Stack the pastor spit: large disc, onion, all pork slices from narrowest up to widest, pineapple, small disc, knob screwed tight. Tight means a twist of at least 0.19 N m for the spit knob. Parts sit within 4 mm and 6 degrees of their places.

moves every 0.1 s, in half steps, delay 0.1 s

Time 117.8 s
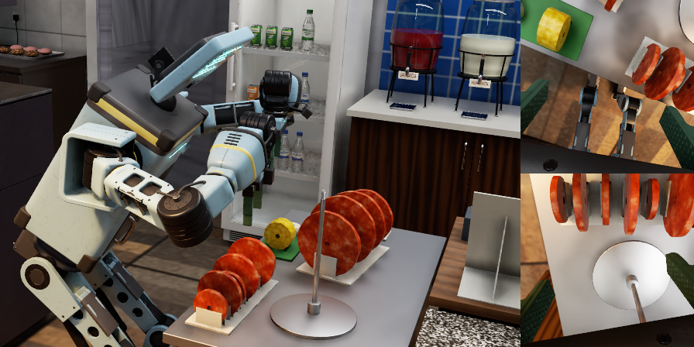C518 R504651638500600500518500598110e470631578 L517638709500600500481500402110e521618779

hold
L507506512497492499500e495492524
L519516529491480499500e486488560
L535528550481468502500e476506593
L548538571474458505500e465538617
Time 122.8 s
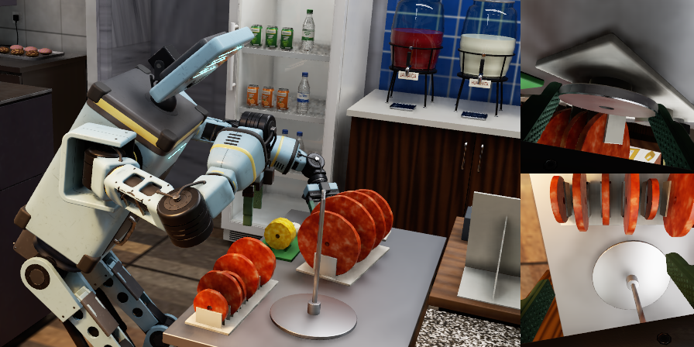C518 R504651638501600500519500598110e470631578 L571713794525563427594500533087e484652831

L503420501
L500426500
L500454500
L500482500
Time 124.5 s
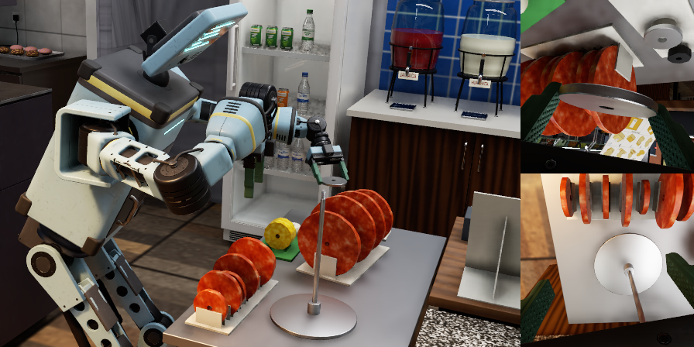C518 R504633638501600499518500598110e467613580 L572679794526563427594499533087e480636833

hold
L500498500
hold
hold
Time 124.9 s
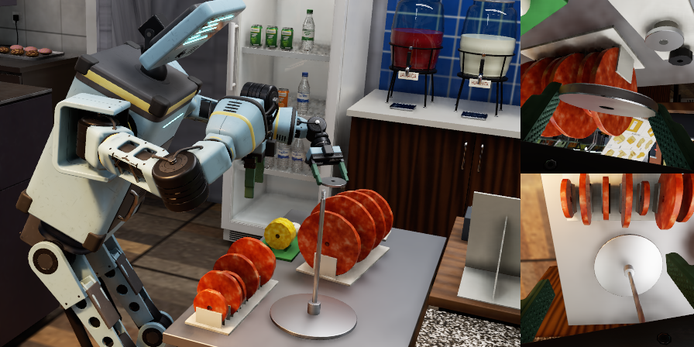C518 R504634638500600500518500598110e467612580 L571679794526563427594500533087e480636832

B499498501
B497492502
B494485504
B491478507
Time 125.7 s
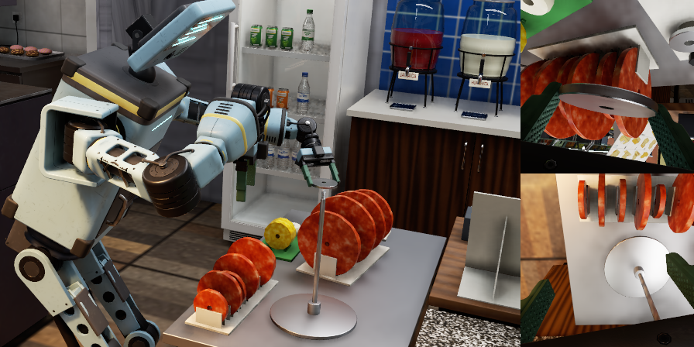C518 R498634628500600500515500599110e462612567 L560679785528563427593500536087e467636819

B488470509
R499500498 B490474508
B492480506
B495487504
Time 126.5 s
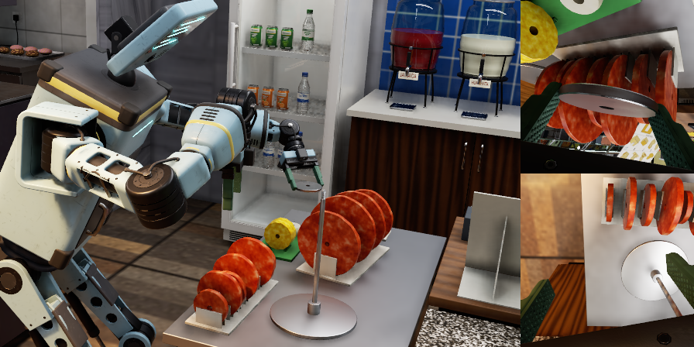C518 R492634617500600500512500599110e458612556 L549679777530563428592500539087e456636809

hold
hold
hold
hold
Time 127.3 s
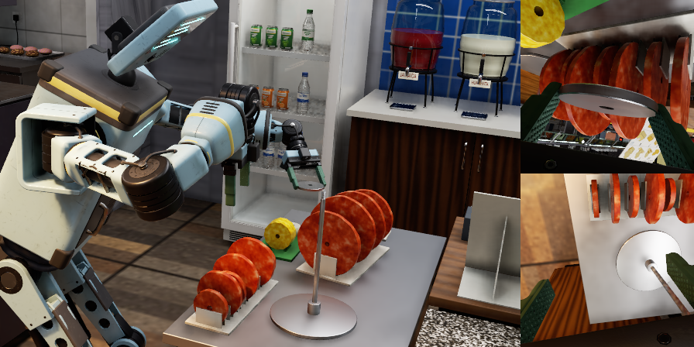C518 R496630618504600508527491596110e457608555 L551675767527559424593503536087e457636808

R550448516540552496500e484480487 L506448380483510507500
R552446515540552498500 L502442382485510506500
R552446515541552500500 L498440383488508507500
R552444515541552500500 L496440382491508508500
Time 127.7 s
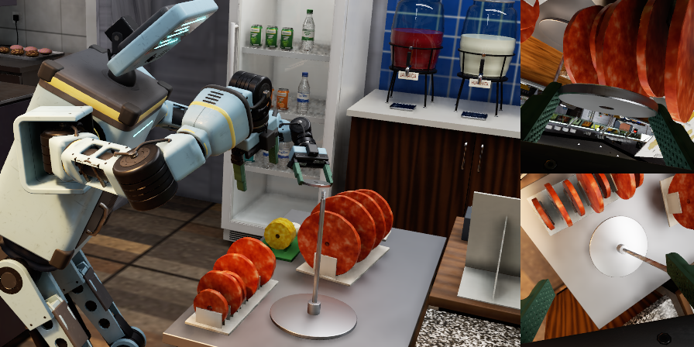C518 R508618622514593533561465571110e454602552 L552663741518552416595512528087e464638802

R554446514539552501500 L492442384492508508500
R554446514540552502500 L490440385494506507500
R553444512542552502500 L488444385498504505500
R552444510542548502500 L487444384500504504500
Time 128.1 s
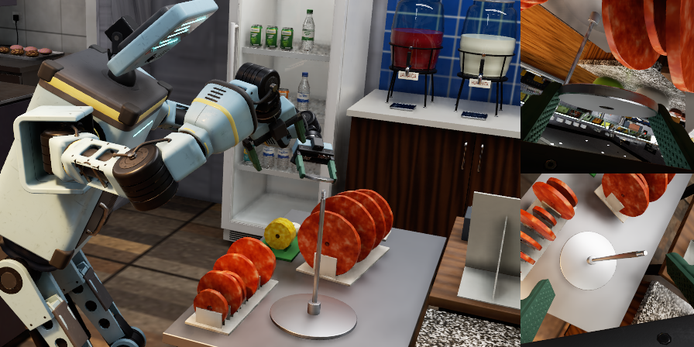C518 R519606625530580552582451529110e454602552 L550651715511549414595519523087e473637795

R543452510538538503500 L485444383503502503500
R532466508530528505500 L486446384504500500500
R517480504517514504500 L486450384507496497500
L484454387511494495500e542460445
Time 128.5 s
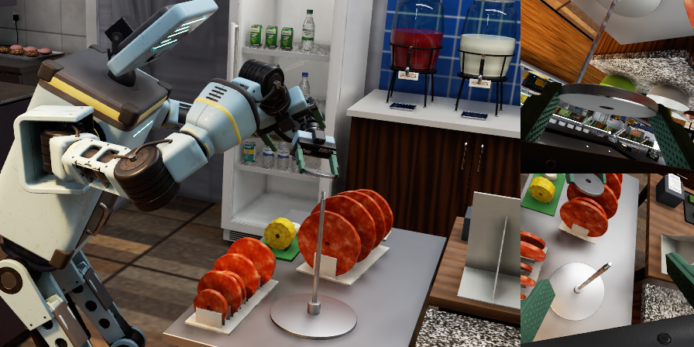C518 R528597627542567561587451494110e454602553 L547639689510552415595520523087e482634784

L486454384513492490500
L488458390515492485500
L490466406516492482500
L494472431514492481500
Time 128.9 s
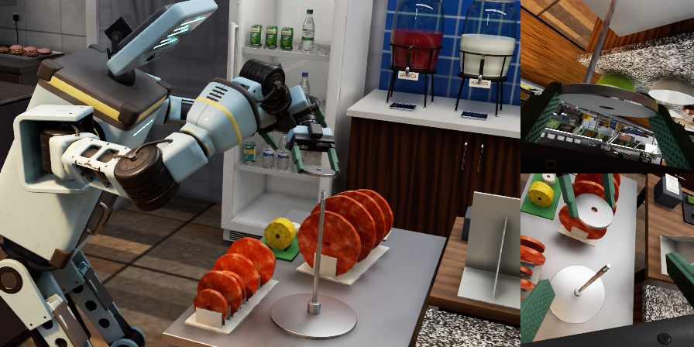C518 R528597627542567561587451493110e454602553 L544630665519560423595509530087e492624770

L497484462508496488500
hold
hold
hold
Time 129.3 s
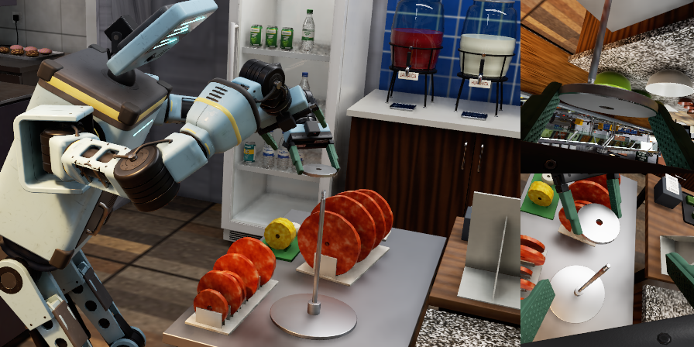C518 R528597627542567561587451493110e454602553 L544627658525563427594500533087e495619763

L501498478
L504496453
L505496435
R500500500 L507496430
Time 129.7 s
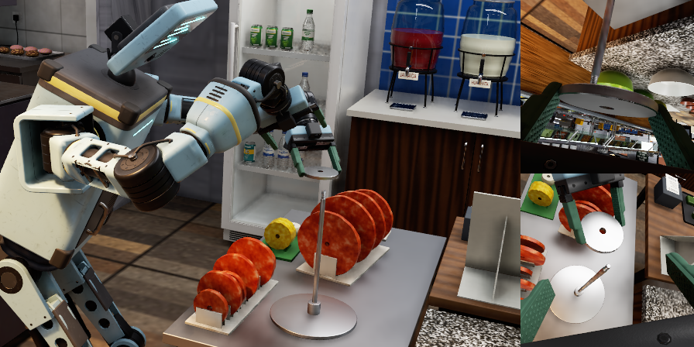C518 R528597627542567561587451493110e454602553 L544627651525563426594501533087e496619758

L505498435
L503500446499498498500
L503506466
L503510486
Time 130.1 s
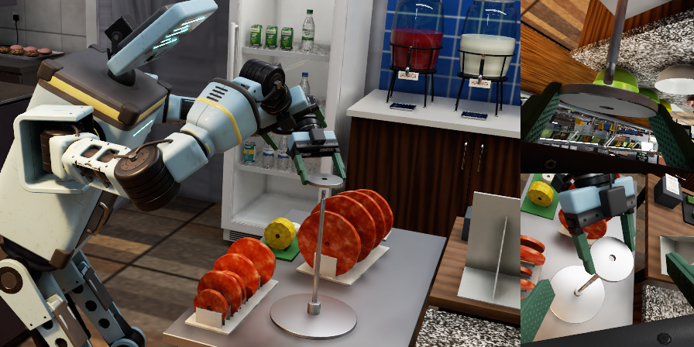C518 R528597627542567561587451493110e454602553 L545628638526563427594500533087e498617745

L499516498
L499524503
L499532503
L500540500
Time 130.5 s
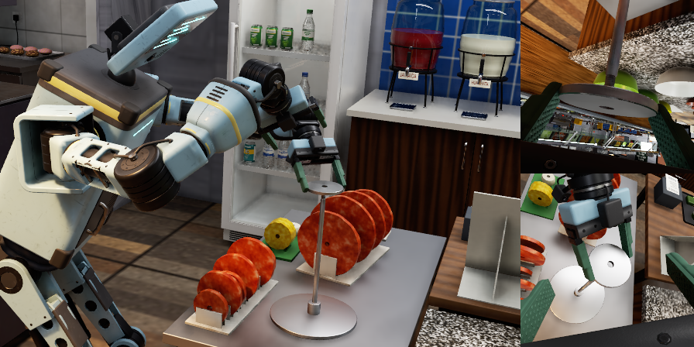C518 R528597627542567561587451493110e454602553 L546633637526563427594500534087e498619744

L500554500
L498570501
L501586502
L500596500
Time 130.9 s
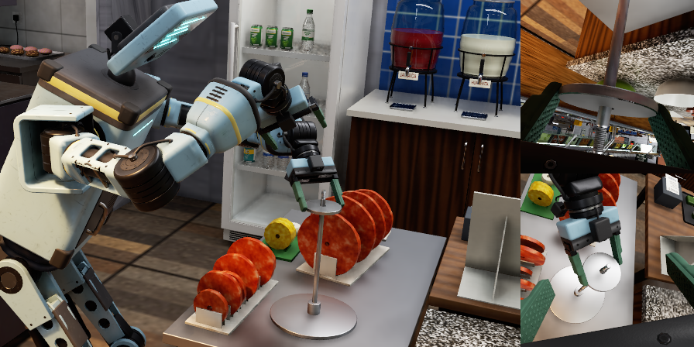C518 R528597627542567561587451493110e454602553 L546646637526563427594500533087e497626745

L499600503
L499600503
L499600503500500500500
L498604501e485542491
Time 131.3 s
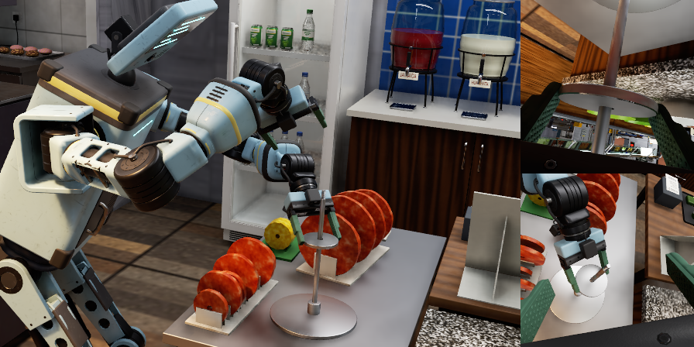C518 R528597627542567561587451493110e454602553 L546668637526563426594500533087e494637745

L500600500
L501598502
L499598503
L499592503
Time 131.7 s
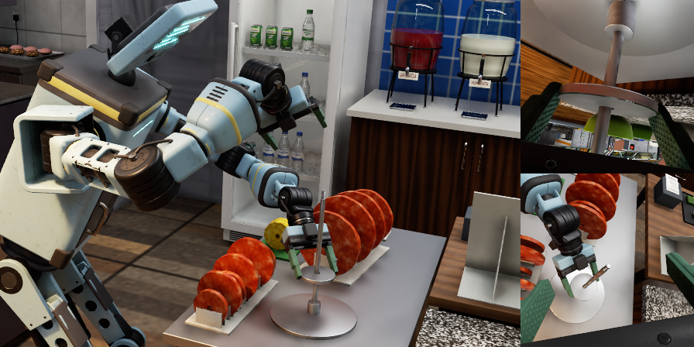C518 R528597627542567561587451493110e454602553 L546691637526563427594500533087e490647743

L501574502
L501552502502500499517
L501526502
hold
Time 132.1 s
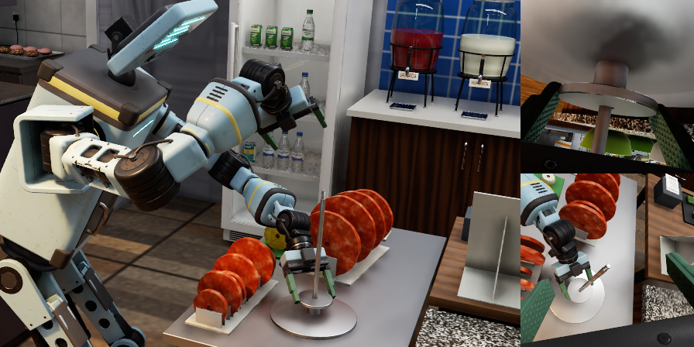C518 R528597627542567561587451493110e454602553 L546706637526563427594500533095e486654738

hold
hold
hold
L492482521
L482458545498500501482
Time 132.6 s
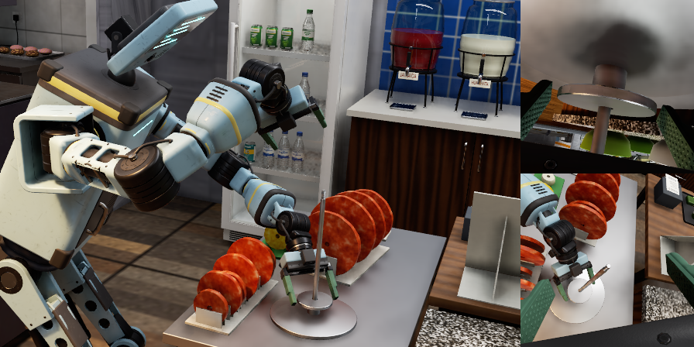C518 R528597627542567561587451493110e454602553 L545705638526563427594500533104e486654740

L476436556493504499500
L469422555490510496500
L466412562488512497500
L461408573489512500500
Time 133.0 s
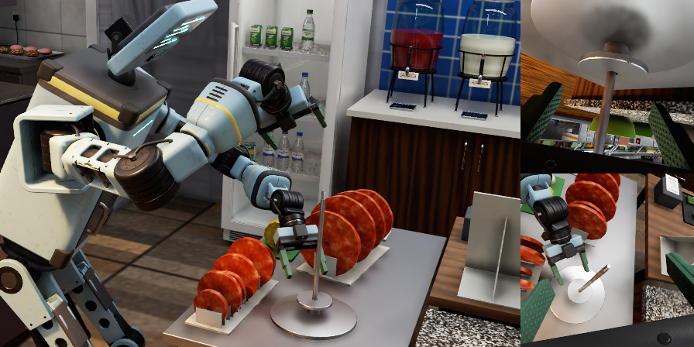C518 R528597627542567561587451493110e454602553 L540691649524559423596499529086e486651755

L461414586494512501500
L463424596497512499500
L466440604500512500500e468458598
L470454613504514500500
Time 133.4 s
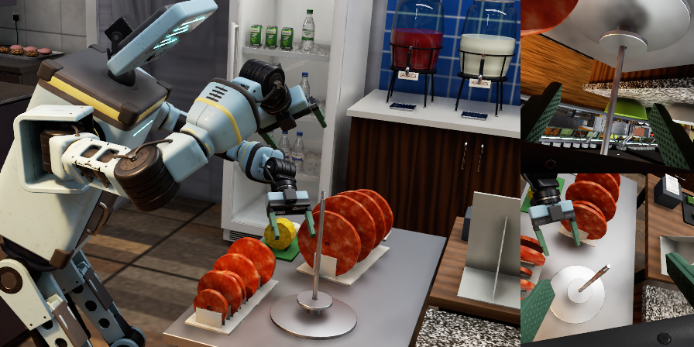C518 R528597627542567561587451493110e454602553 L532674669519555419598499522086e481645777

L474470622506514499500
L479484624507512497500
L484502626507510497500
L491514626507508497500
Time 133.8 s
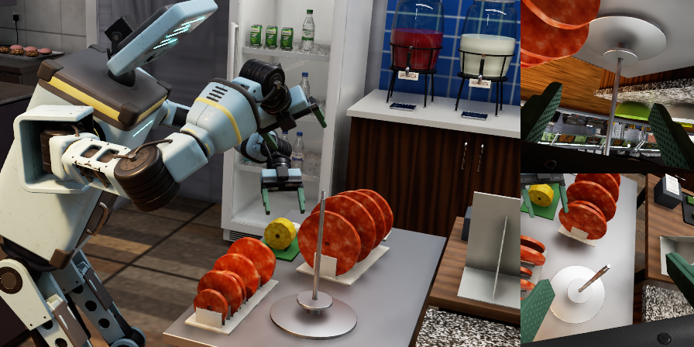C518 R528597627542567561587451493110e454602553 L527668695513559420599496513086e471637796

L496526623506506498500
L501534624505504496500
L503540620505502496500
L507546619503498497500
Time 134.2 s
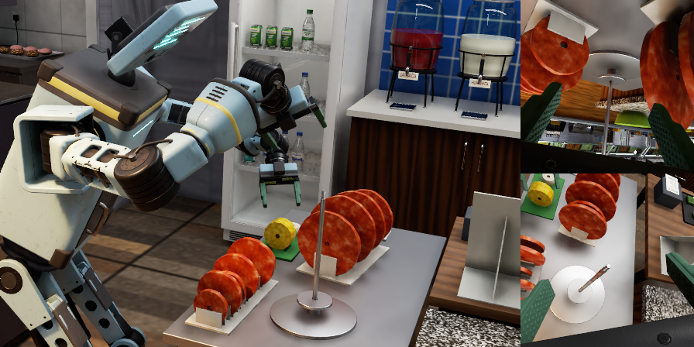C518 R528597627542567561587451493110e454602553 L526675722512562423599493510086e458633809

L512552615502496499500
L516556615500494500500
L519558611501490502500e486498508
L521562611502486504500
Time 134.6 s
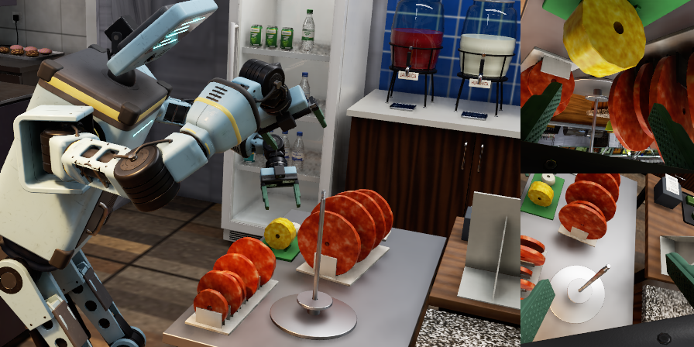C518 R528597627542567561587451493110e454602553 L529686748515562423599492513086e449632814

L525560609500480504500
L523558605499478507500
L523548590499480507500
L517536566499484507500
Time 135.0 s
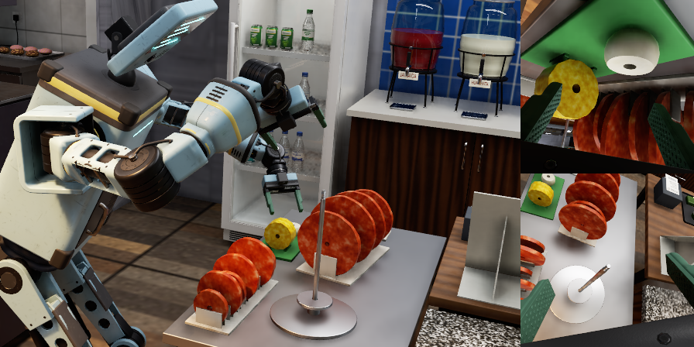C518 R528597627542567561587451493110e454602553 L534699771523563426596497527086e449634813

L509520535500490504500
L503508512501496502500
hold
hold
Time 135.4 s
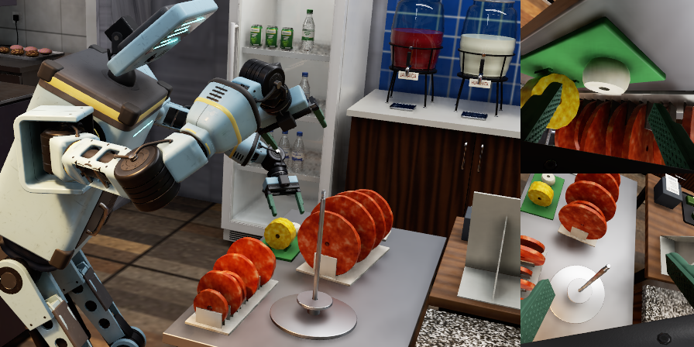C518 R528597627542567561587451493110e454602553 L535703778526563427594500533086e450637811

L503512486
L506526473
L508534464
L512534462
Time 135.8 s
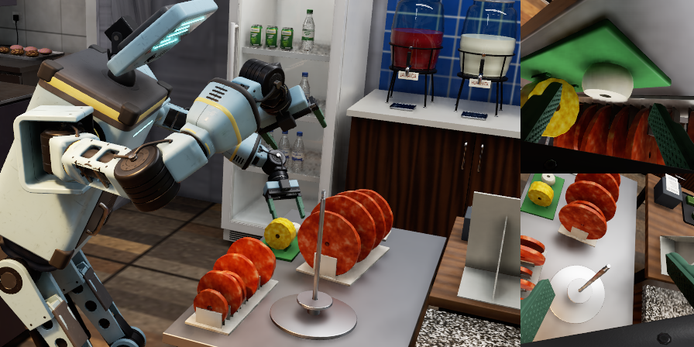C518 R528597627542567561587451493110e454602553 L536707774526563427594500533086e451639810

L512528467
L510520476
L505512487
hold
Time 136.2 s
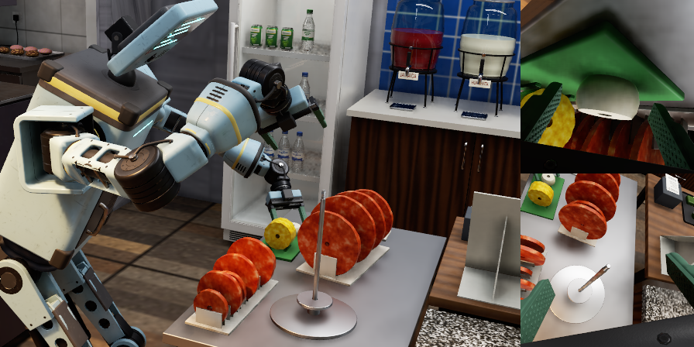C518 R528597627542567561587451493110e454602553 L538712767526563427594500533086e454643807

hold
L500498500500500500460
L500500500500500500460
L500500500500500500460
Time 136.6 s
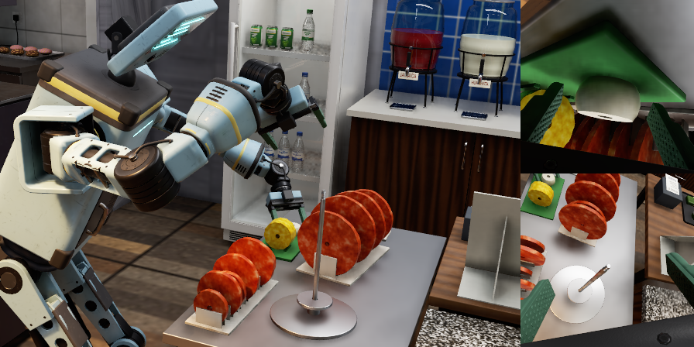C518 R528597627542567561587451493110e454602553 L538712767526563427594500533076e454644806

L500500500500500500460
L500500500500500500460
L500500500500500500490
L500500500500500500490
L500500500500500500490
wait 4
L500476500
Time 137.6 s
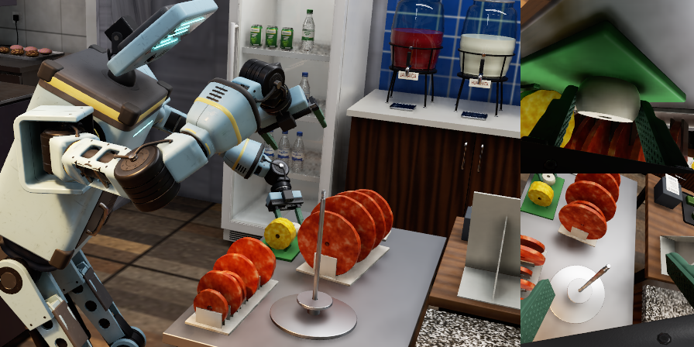C518 R528597627542567561587451493110e454602553 L538712767526563427594500533057e454644806

L500450496501498502500
L502434480502498504500
L504430457500500504500
L503420436500502504500
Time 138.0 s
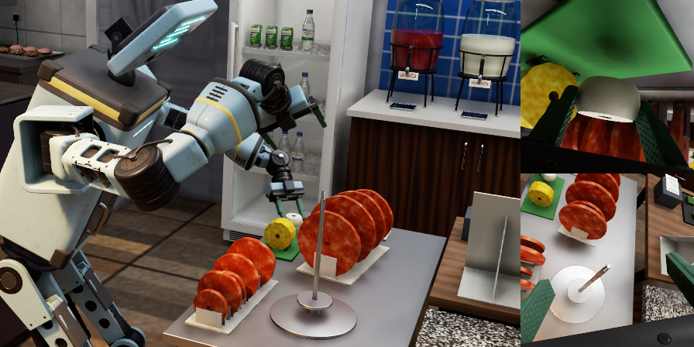C518 R528597627542567561587451493110e454602553 L539702764525564428594501534057e453639809

L503412420502504504500
L503412414502504504500
L501412410501504502500e523472497
L499416407503504501500e528474490
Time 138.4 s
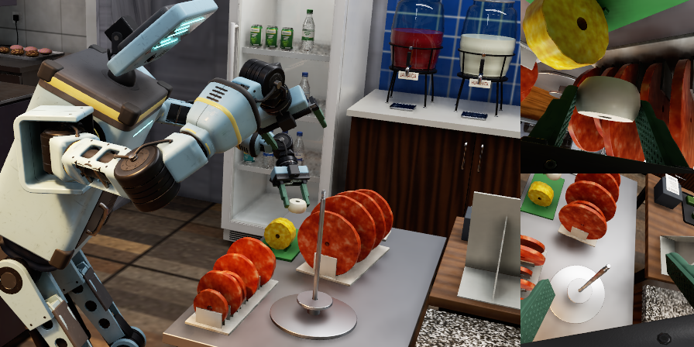C518 R528597627542567561587451493110e454602553 L540683747522566428595503532057e454632811

L501418406e534480483
L502420403503502501500
L502426402
L500426398502500499500
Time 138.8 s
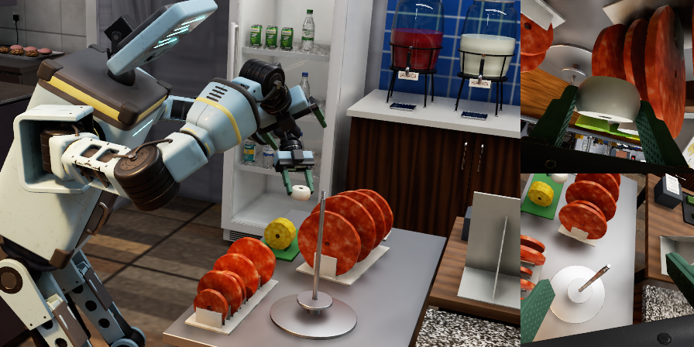C518 R528597627542567561587451493110e454602553 L540665726520568429595503530057e462628808

L500430398
L501432395499498498500
L500434393499496498500
L499436392e559474440
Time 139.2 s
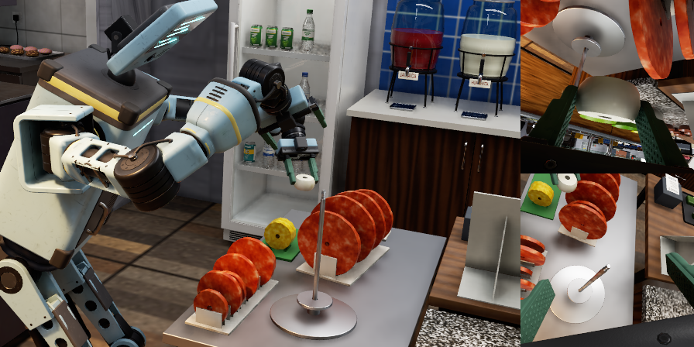C518 R528597627542567561587451494110e454602553 L540649703521568430595502531057e473625799

L499438392497496499500
L499440390497496497500
L498442388497498497500
L497444386495498498500
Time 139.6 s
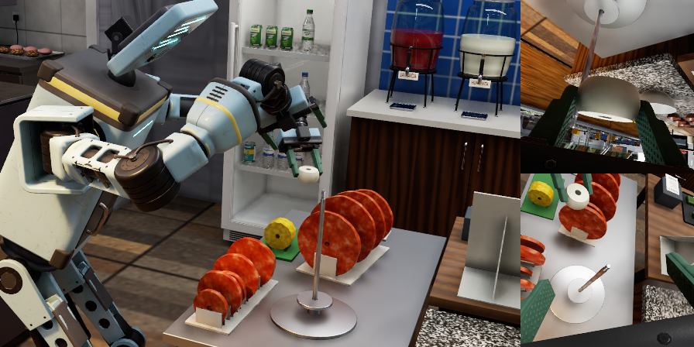C518 R528597627542567561587451493110e454602553 L540636679524567430594501533057e486620784

L499448390494498496500
L499456407494500496500
L501464430494502496500
L500480465
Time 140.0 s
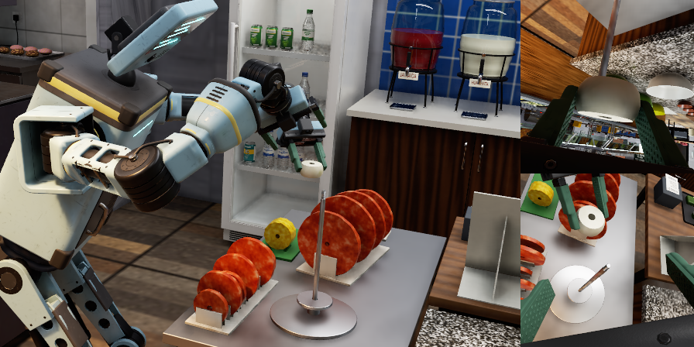C518 R528597627542567561587451493110e454602553 L539626657525564427594501533057e495615766

L501494491
hold
L500500500
L500500496
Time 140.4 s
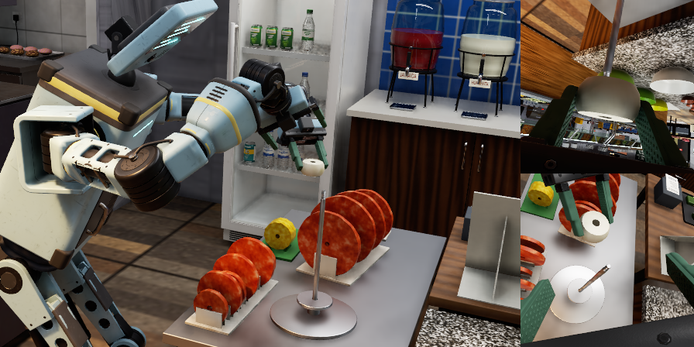C518 R528597627542567561587451494110e454602553 L539624654526563426594500533057e496614762

L509500475
L517498454
L523498436e513484434
L527500430
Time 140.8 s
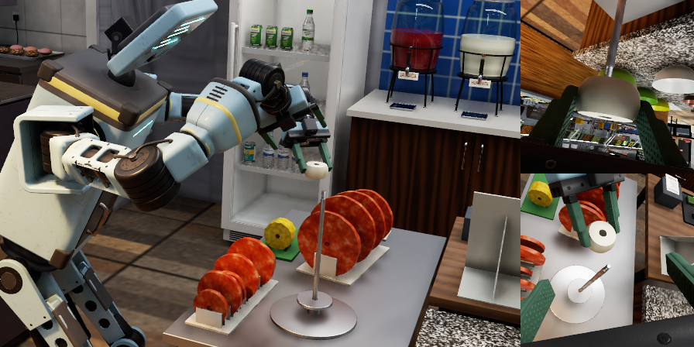C518 R528597627542567561587451493110e454602553 L542624647525563426594501533057e497614757

L520506446
L512516467
L505526487
L501536497
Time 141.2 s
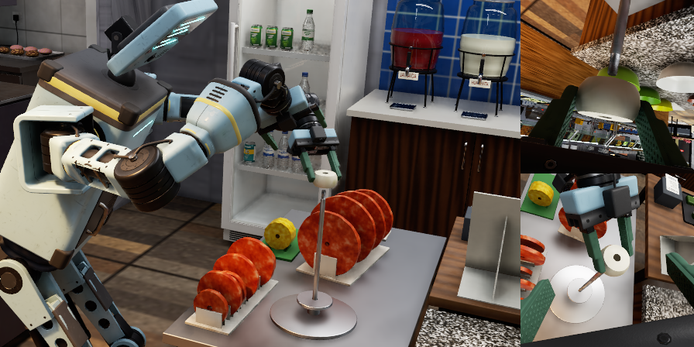C518 R528597627542567561587451493110e454602553 L546626636525563427594500533057e499612745

L500544500
L500554500
L500574500
L501594502
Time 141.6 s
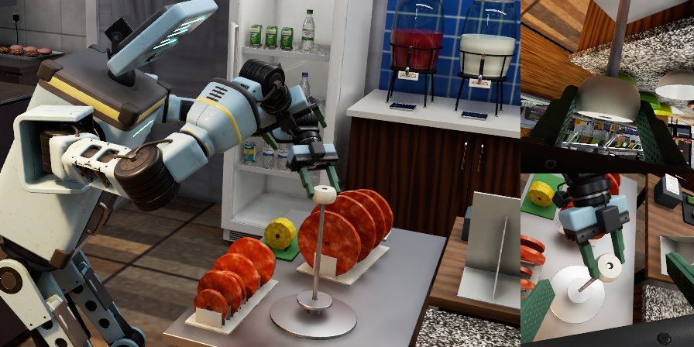C518 R528597627542567561587451493110e454602553 L546637636526563426594500533057e498618745

L501606502
L498608501
L498608501
L500608500
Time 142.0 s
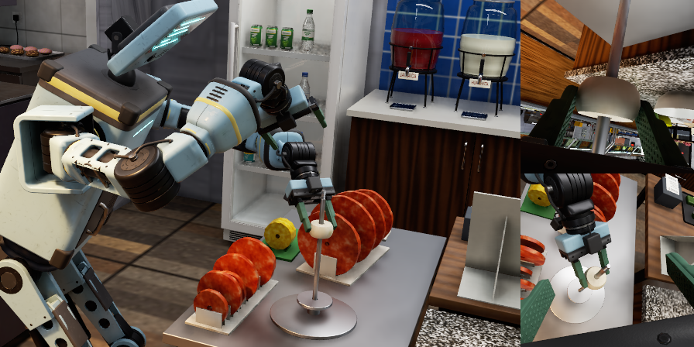C518 R528597627542567561587451493110e454602553 L546660636526563426594500533057e496630746

L500608500
L501610502502500499500e484546487
L500606500e482542484
L500602500e481544480
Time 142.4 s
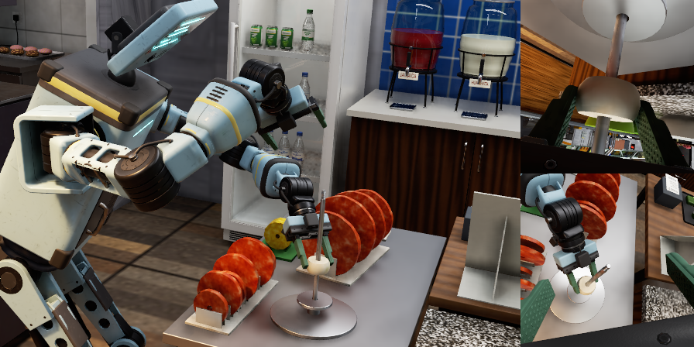C518 R528597627542567561587451493110e454602553 L546684636526563427594500533057e492641744

L498584501
L499560503500500500517
L501530502
hold
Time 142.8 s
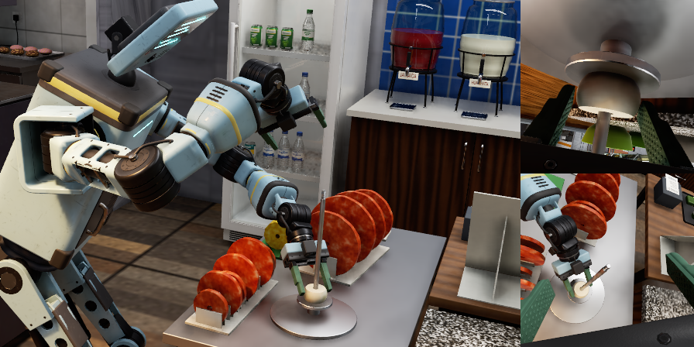C518 R528597627542567561587451493110e454602553 L546701636526563427594500533070e489649740

hold
hold
hold
L492482523
L485460541502502499536
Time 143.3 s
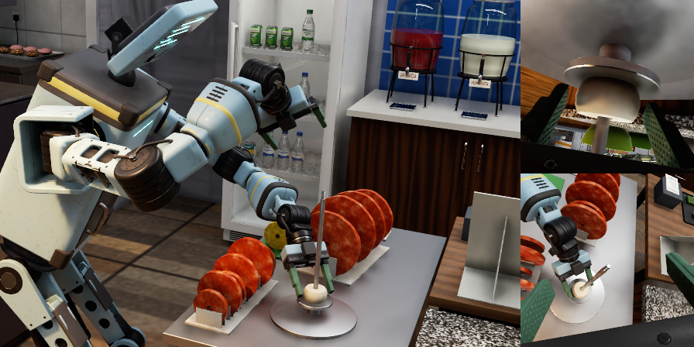C518 R528597627542567561587451493110e454602553 L545700637525563427594500533074e488650740

L484442544505510491500
L486426534511520485500
L488406527517526478500
R500504500500500500460 L488386523518530475500
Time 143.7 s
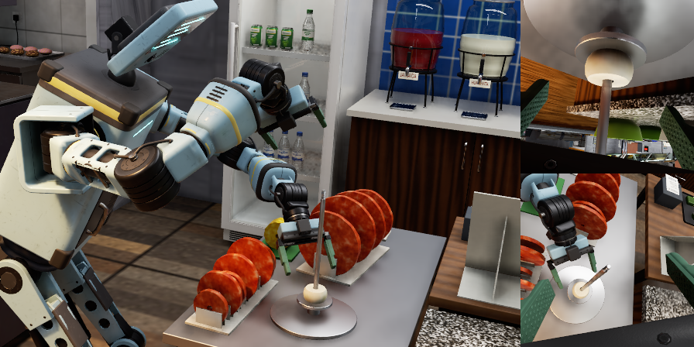C518 R528597627542567561587451493110e454602553 L542686646524565428597490523110e491644752

R492526512491494499460 L487378521518532475500
R482554525480486498460 L488374518518534477500e520416516
R473582538471478497500 L488374514518534477500e517416508
R467598545465472500500 L487372510518534475500e513420501
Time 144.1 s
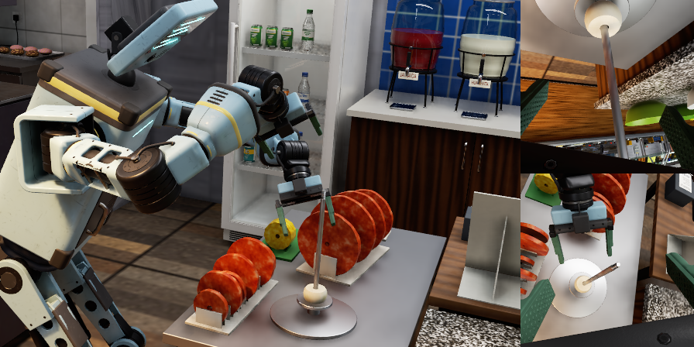C518 R525605631539572557586450505110e455603553 L540660650520571432595470497110e495628758

R464606548463468500500 L486374508516536476500e509422496
R464604548463466500460 L486374504516536476500
R464606548464464502460 L485372500518538475500
R465606545465464504466 L483376496518540477500
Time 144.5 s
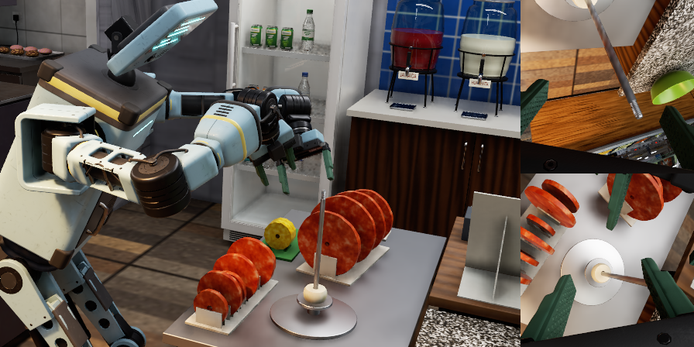C518 R518628641527586543581455539059e460607558 L536632652517575436583455468110e497610757

R465604545467466503500 L483376492516540476500
R465602545467466505500 L483382490516540476500
R463604546468464507500e540518559 L483398492514534481500
R465602545468462507500 L487422495510524487500
